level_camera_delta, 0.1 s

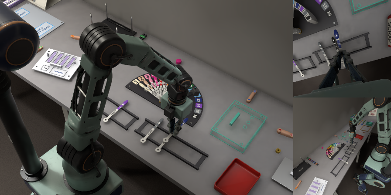R 107 1144 824, 0 100 1, 75 0 -66, 9. Base. Camera 1238, 0 76 65, 100 0 0

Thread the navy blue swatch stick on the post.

R502477541499517501491 B500500500
